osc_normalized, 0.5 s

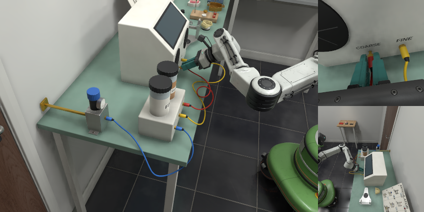R 812 -309 920, 70 -38 -60, -48 -88 0, 13. Base. Camera 1211 721 1644, -20 -72 -67, -97 23 4

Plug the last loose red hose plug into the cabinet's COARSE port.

[0.041, -0.025, 0.002, 0.000, 0.000, 0.000, 1.00, 0.000, 0.000, 0.000]
